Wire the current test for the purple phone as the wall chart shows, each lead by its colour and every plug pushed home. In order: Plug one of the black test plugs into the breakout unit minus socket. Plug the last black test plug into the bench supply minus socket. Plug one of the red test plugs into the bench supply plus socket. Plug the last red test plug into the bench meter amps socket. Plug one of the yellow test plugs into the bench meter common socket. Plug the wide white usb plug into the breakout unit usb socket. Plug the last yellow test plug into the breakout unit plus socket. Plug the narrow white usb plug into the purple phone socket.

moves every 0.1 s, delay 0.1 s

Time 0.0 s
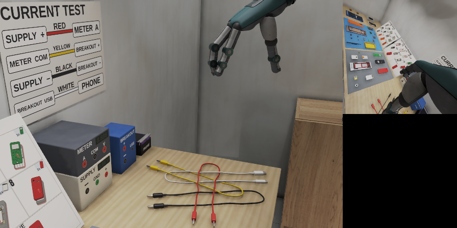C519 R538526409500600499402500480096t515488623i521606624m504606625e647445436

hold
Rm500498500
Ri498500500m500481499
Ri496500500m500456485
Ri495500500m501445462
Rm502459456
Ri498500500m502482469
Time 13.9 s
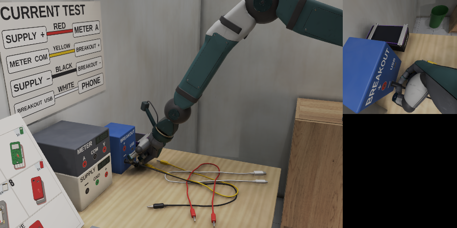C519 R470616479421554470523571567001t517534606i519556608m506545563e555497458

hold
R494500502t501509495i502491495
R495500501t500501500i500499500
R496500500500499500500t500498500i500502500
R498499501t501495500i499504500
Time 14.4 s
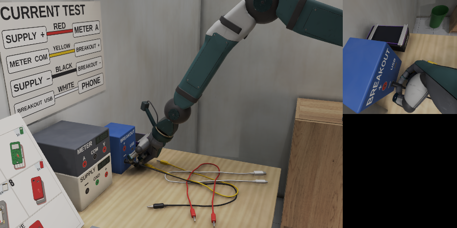C519 R470616480421553470522571567001t516534606i519556608m506545563e555497458

R505494503501499500500t501493501i499508499m500499503
R512487504502498500500t501498500i500504499m500499505
R515479496506492501500t500499500i499505500m500500506
R515474485510485501500t500499499i499503500m500500506
R514474475513480502500t500499500m500500506
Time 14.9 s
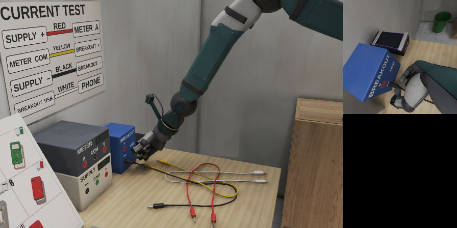C519 R474609479423555467515566574010t517529606i518564608m506544569e558491458

R514476469515477502500t500498500i500503500
R514481465516476502500i500502500
R514487463516476503500t500498500i500502500m500500501
R514494461516477503500m500500501
R514500461516477503500t500498500i500502500
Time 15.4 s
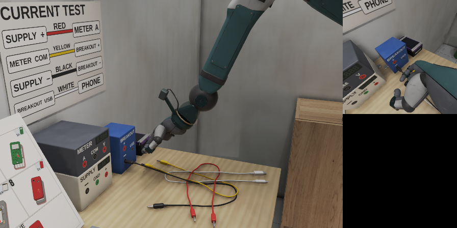C519 R483599461439564454477541588014t517526606i517568608m506544574e564478450

R514505461516477504500
R514510461516478504500t499498500i499502500
R514516464516479504500
R512519467516480504500t500498500i500501500
R510522473513484504500t500499500i500501500
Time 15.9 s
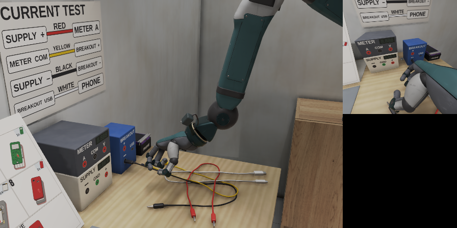C519 R491604442454576453439511578018t517524606i517570608m506544574e562479443

R507522480509488503500
R504520488505494501500
R501517494501498501500
R500510498
R500503500500500500500
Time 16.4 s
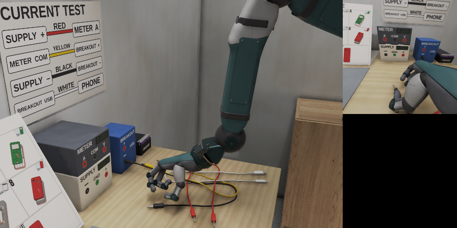C519 R494615434459580456427500569019t517523606i517571608m506544574e556488439

hold
hold
R500507500
R500513500
R500515500
R500513500
